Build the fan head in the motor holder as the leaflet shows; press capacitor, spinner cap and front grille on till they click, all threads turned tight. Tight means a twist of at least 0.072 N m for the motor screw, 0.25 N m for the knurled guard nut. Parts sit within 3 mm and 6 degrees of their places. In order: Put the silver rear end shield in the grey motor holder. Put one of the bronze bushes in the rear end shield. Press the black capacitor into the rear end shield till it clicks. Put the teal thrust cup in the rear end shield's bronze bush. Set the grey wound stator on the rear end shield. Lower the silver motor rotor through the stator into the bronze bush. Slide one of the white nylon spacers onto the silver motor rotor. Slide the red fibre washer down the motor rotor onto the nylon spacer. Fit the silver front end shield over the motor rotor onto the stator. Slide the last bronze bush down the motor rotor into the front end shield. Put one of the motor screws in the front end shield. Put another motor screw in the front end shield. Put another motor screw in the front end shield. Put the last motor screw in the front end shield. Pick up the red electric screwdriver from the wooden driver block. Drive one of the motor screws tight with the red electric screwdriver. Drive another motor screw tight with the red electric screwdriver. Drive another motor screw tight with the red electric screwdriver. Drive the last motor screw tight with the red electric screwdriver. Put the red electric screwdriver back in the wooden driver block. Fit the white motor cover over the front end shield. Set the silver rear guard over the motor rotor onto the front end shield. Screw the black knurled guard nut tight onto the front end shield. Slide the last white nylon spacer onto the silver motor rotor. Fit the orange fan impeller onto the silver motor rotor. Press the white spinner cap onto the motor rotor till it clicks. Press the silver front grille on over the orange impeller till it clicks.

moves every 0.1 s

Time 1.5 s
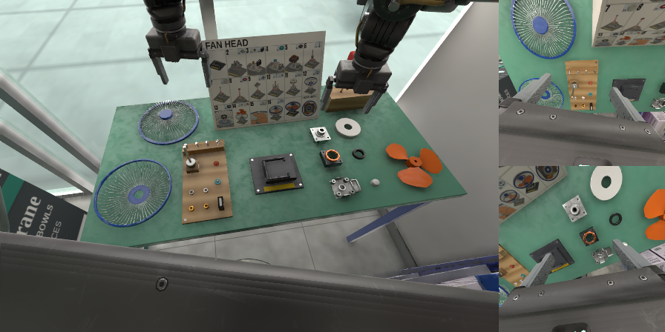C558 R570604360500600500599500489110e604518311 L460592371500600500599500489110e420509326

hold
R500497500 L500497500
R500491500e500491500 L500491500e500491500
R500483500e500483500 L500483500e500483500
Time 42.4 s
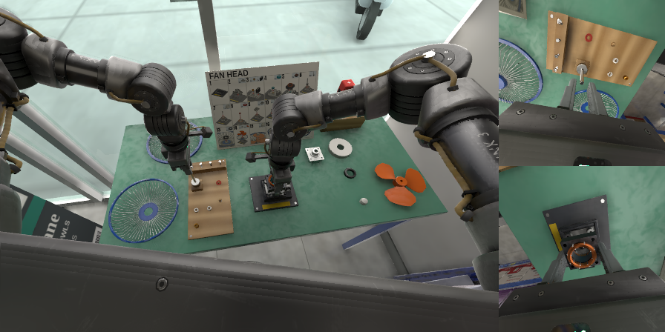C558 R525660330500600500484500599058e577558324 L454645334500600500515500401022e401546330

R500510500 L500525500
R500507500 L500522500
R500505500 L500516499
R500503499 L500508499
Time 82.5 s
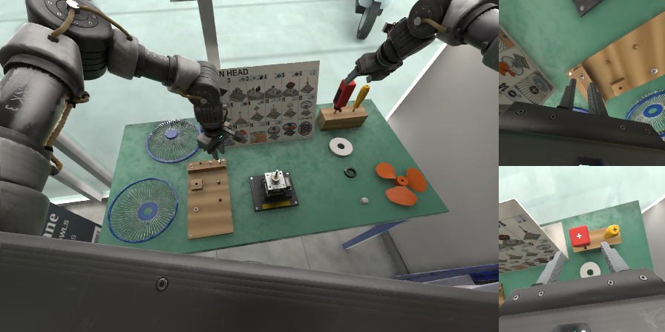C558 R596613406493588546599500515070e612543314 L475654355500600500441500419023e430545338

L499512500e495516501
L499507500
hold
hold
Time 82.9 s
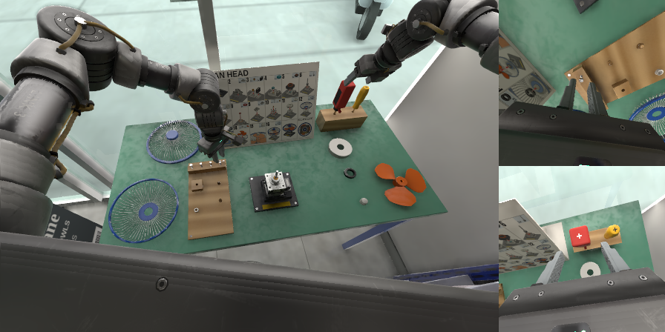C558 R596615406493588546599500515070e612544314 L475659355500600500441500419023e430552338

hold
hold
L500500500
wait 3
L500503500
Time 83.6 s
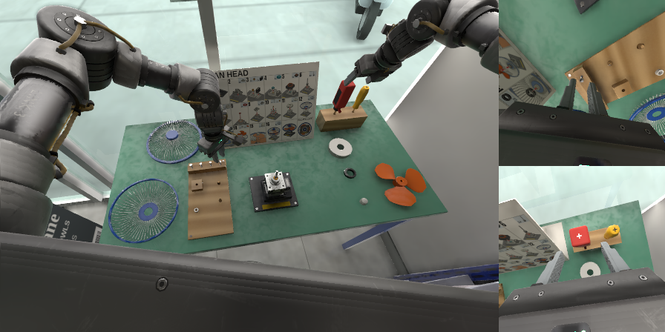C558 R596615406493588546599500515070e612544314 L475659355500600500441500419023e429552338

L500507500
L499512501
L499514501
L499512500
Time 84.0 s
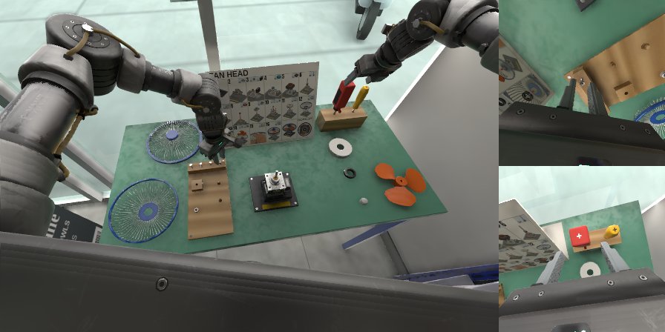C558 R596615406493588546599500515070e612544314 L475663355500600500441500419023e430555338

L500507500
L500504500
hold
L500500500
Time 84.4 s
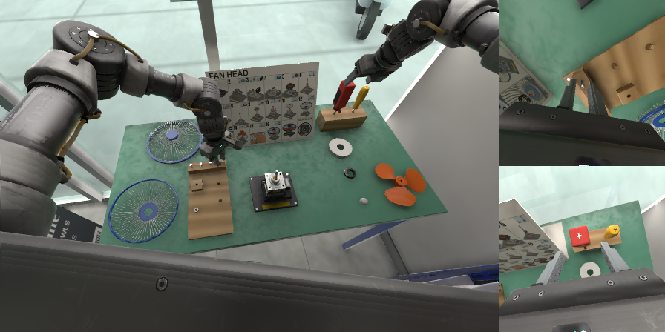C558 R596615406493588546599500515070e612544314 L475665355500600500441500419023e431557338

L500499500500500500477
hold
hold
hold
hold
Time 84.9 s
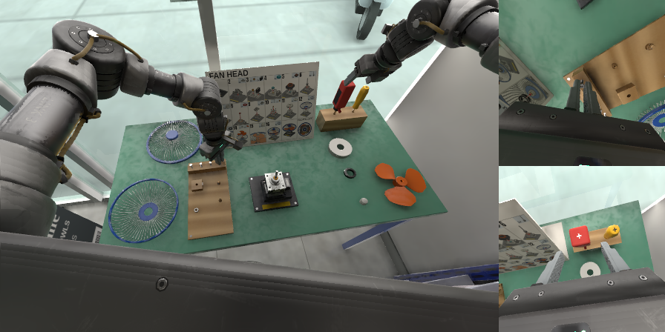C558 R596615406493588546599500515070e612544314 L475665355500600500441500419008e431556338

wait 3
L500494499
L500486499
L500477500
L500471500
